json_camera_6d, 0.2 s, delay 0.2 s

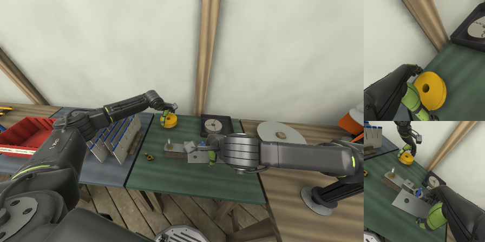R 104 133 472, -5 73 68, 6 -68 73, 45, tips 15 16 124, 21 75 125, 4 77 125, -12 78 121, -28 77 109. L -81 -18 773, -1 74 68, -37 63 -69, 96, tips 15 23 116, 21 -112 120, 4 -113 122, -12 -113 118, -28 -106 101. Base. Camera 1373, 0 -73 -68
{"right": {"position": [0.104, 0.133, 0.472], "rotation": [-0.997, -0.075, 0.012, 0.060, -0.679, 0.732], "gripper": 0.045, "thumb": [0.015, 0.016, 0.124], "index": [0.021, 0.075, 0.125], "middle": [0.004, 0.077, 0.125], "ring": [-0.012, 0.078, 0.121], "little": [-0.028, 0.077, 0.109]}, "left": {"position": [-0.081, -0.018, 0.773], "rotation": [0.928, 0.257, -0.271, -0.373, 0.625, -0.686], "gripper": 0.096, "thumb": [0.015, 0.023, 0.116], "index": [0.021, -0.112, 0.120], "middle": [0.004, -0.113, 0.122], "ring": [-0.012, -0.113, 0.118], "little": [-0.028, -0.106, 0.101]}, "base": [0.000, 0.000, 0.000]}

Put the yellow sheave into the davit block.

{"right": {"position": [0.104, 0.132, 0.471], "rotation": [-0.997, -0.076, 0.011, 0.060, -0.679, 0.732], "gripper": 0.030, "thumb": [0.016, 0.041, 0.119], "index": [0.020, 0.063, 0.122], "middle": [0.004, 0.069, 0.123], "ring": [-0.012, 0.075, 0.121], "little": [-0.028, 0.077, 0.109]}, "left": {"position": [-0.082, -0.013, 0.776], "rotation": [0.928, 0.256, -0.270, -0.372, 0.626, -0.685], "gripper": 0.096, "thumb": [0.015, 0.017, 0.121], "index": [0.021, -0.104, 0.124], "middle": [0.004, -0.105, 0.126], "ring": [-0.012, -0.105, 0.122], "little": [-0.028, -0.101, 0.104]}, "base": [0.000, 0.000, 0.000]}
